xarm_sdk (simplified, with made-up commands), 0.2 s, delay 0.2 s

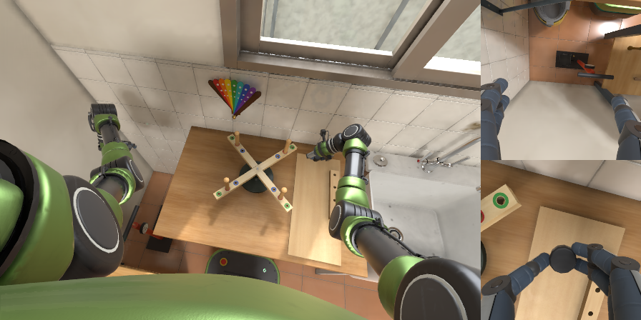R 628 -238 135, 24 2 -97, 32 -95 6, 26, tips 0 -21 145, 12 21 146, -12 22 146. L 442 594 158, 0 0 -100, -100 0 0, 126, tips 0 75 145, 12 -74 147, -12 -74 147. Camera 98 14 1002, 46 9 -88, 19 -98 0
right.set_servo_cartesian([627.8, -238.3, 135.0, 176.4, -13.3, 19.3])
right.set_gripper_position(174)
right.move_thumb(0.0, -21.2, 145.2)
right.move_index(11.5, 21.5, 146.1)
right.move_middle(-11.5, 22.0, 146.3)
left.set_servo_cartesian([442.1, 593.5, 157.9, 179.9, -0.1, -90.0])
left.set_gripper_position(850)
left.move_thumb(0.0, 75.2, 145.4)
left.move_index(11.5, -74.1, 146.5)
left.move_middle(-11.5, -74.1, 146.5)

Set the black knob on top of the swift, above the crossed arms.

right.set_servo_cartesian([576.7, -102.5, 137.4, 174.5, -14.3, 66.3])
right.set_gripper_position(73)
right.move_thumb(0.0, -11.2, 142.2)
right.move_index(11.5, 14.5, 144.1)
right.move_middle(-11.5, 14.0, 144.3)
left.set_servo_cartesian([442.6, 593.5, 157.9, 179.9, -0.1, -90.0])
